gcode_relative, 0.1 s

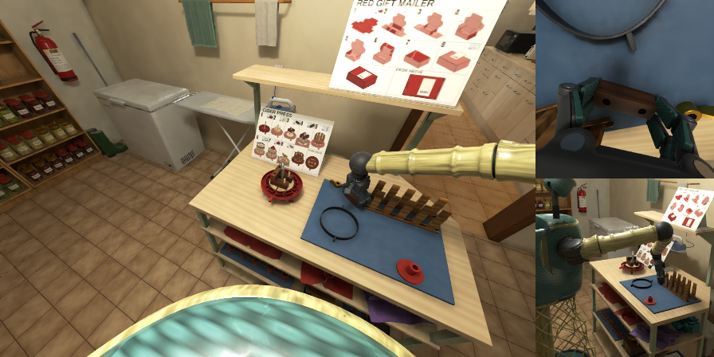R 803 -163 42, 18 -19 -97, 71 70 0, 87. Base. Camera 127 27 711, 68 25 -69, 34 -94 0

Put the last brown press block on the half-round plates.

G91 G1 X-0.4 Y2.7 Z11.4 A0.0 B0.0 C-0.5 S77.5
